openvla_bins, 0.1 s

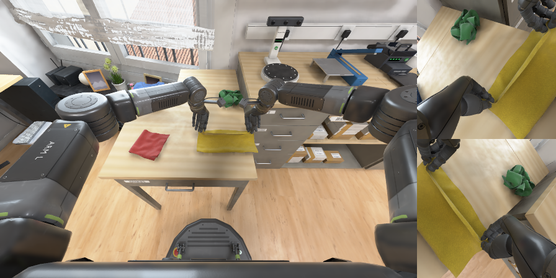R 204 -38 674, 13 87 48, -27 -44 86, 0, tips 15 44 123, 21 56 126, 4 54 125, -12 49 122, -27 51 109. L -34 -44 679, -14 86 49, -28 44 -85, 0, tips 14 -47 124, 26 -52 126, 4 -49 127, -12 -47 121, -27 -49 109. Base. Head 0 49. Camera 1337, 0 -60 -80

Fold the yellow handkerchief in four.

126 132 126 128 129 130 0 128 128 128 128 128 128 128 128 128 128 128 128 128 128 128 126 132 125 128 128 128 0 128 128 128 128 128 128 128 128 128 128 128 128 128 128 128 133 126 128 128 128
